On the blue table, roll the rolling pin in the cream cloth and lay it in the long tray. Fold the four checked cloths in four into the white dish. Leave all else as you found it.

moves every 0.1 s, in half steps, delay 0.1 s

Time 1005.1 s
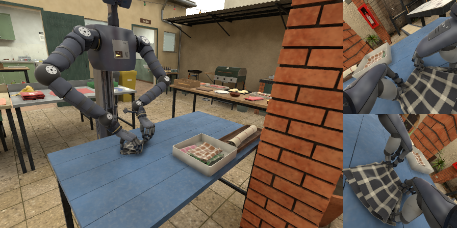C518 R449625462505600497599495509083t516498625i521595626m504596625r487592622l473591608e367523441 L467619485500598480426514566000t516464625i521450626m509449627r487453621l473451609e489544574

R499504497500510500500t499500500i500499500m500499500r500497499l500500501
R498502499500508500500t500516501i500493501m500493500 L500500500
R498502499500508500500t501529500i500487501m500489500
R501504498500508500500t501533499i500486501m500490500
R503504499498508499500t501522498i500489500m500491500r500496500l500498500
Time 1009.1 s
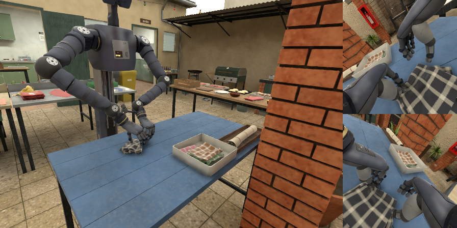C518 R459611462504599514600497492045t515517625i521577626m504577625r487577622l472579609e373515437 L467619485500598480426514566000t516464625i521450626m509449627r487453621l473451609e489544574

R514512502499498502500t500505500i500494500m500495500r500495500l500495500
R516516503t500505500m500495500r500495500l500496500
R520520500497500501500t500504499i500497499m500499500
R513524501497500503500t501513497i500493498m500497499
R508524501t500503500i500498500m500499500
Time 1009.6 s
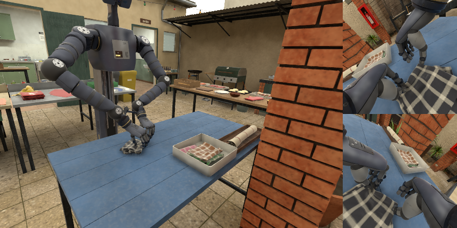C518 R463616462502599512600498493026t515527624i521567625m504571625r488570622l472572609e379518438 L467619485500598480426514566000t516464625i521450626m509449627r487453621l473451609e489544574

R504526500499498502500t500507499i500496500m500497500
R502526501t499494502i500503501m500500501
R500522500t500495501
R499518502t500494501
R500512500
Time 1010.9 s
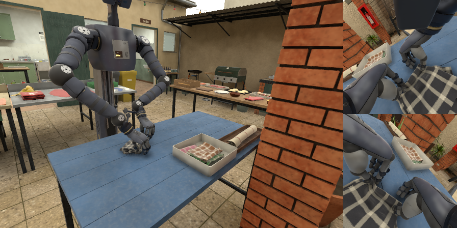C518 R464624462502599512600499494029t515525625i521568625m504569626r488569622l472572609e382523441 L467619485500598480426514566000t516464625i521450626m509449627r487453621l473451609e489544574

R499506502
R501506503
hold
R500504500
R500502500
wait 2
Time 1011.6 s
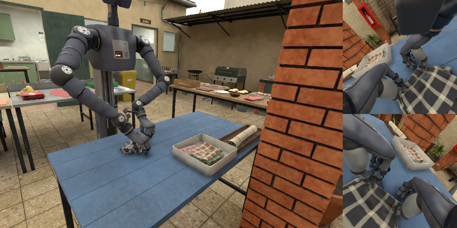C518 R464625462501599512600499494029t515524625i521568625m504569626r488569622l472572609e383523442 L467619485500598480426514566000t516463625i521450626m509449627r487453621l473451609e489544574

Rt500506500i500495500m500494500r500495500l501495500
hold
Rt500506500i500495500m500494500r500495500l500495500
Rt500505500i500495500m500494500r500495500l500495500
Rt500505500i500495500m500494500r500495500l500495500
Rt500506500i500494500m500494500r500495500l500495500
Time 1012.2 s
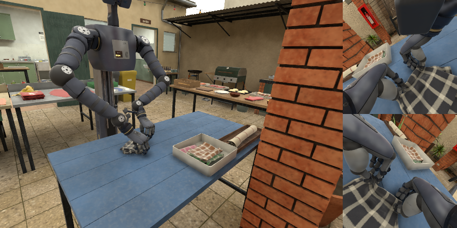C518 R464625462501599512600499494013t515531625i521560626m504559626r488561622l472564609e383523442 L467619485500598480426514566000t516464625i521450626m509449627r487453621l473451609e489544574

Rt500506500i500494500m500494500r500495500l500495500
Rt500507499i500494499m500494499r500495500l500495500
Rt500508499i500493500m500493499r500495500l500494500
Rt500503499i500493499m500493499r500495500l500494500
Ri500492498m500493499r500495500l500494500
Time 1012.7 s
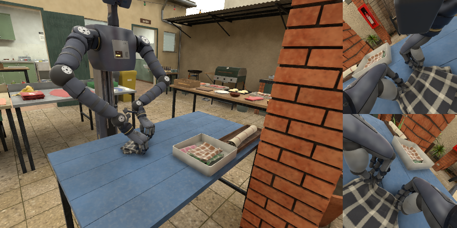C518 R464625463502599512600499494003t516536625i522554627m504553626r487554622l472556609e383523442 L467619485500598480426514566000t516463625i521450626m509449627r487453621l473451609e489544574

R498502499t500511497i499493498m500496498r500494500l500494500
Rt502528490i498488495m501494496
Rt505542480i497481491m501490494
Rt506544476i498477488m501488493
hold
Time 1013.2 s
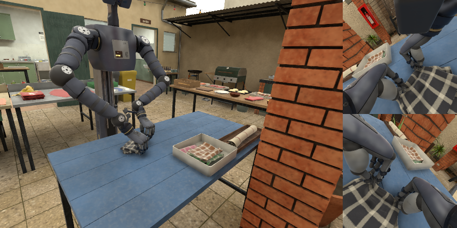C518 R464625463502599512600499494000t515537625i521551626m503550626r487547622l472549610e383523442 L467619485500598480426514566000t516463625i521450626m509449627r487453621l473451609e489544574

hold
Ri497475487
Ri497474487
R501504498i497474487m502487493
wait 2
Rt506542477
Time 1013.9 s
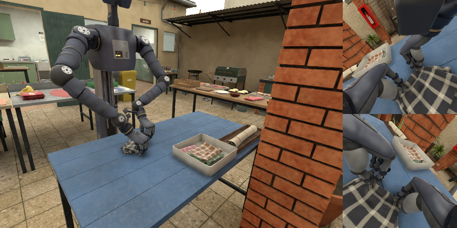C518 R464625463502599512600499494000t515539625i522553626m501550626r487547622l472549609e383523442 L467619485500598480426514566000t516463625i521450626m509449627r487453621l473451609e489544574

hold
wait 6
R498500499 L500500500500498500500
R498494499501498498500 L500498500500496500500
R496486498502494496500i496473487 L500494500501490503500
R496476498502490496500 L500490500503484503500
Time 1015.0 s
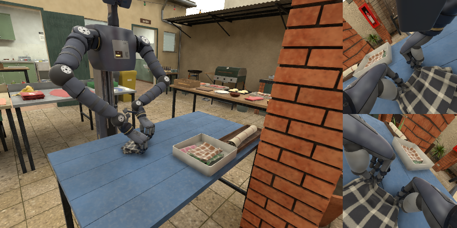C518 R464623463503599513600498496000t514541624i522551626m501550626r487547622l472549610e382522441 L467618485500598481423513563000t516463625i521450626m509449627r487453621l473451609e488544574

R494468500500488496500t507540477m504487493 L498484499503478503500
R494460500500486494500 L498480499504476506500
R493456501502486494500 L500476500504478506500
R493456501503490497500m504486493 L500472500503482503500
R492458503 L499468502e507492494
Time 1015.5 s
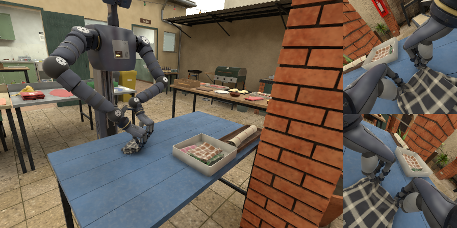C518 R462613463505599514600493507000t514541624i522551626m502550626r487547622l472549609e381512436 L466613485500599484412507547000t516464625i521450626m509449627r487453621l473451609e485545572

R492458503501502498500 L497464503500500500500e516488498
R492456503501504498500t507541477 L496460505500504500500
R492458503502504501500 L496456505500504500500
R494464504502504501500 L497460503
R495474502500504500500 L497468503500502500500
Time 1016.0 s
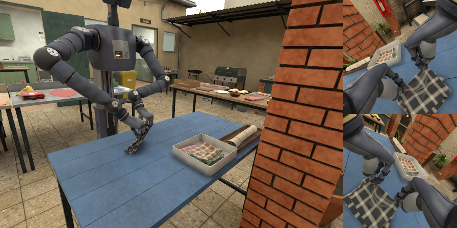C518 R460601464506599515600493504000t514541625i522551626m502550627r487547622l472549609e375505433 L465602486499599484413507548000t516464625i521450626m509449627r487453621l473451609e489543572

R497482501 L499478502
R497490501 L500486500
R499494502
hold
hold
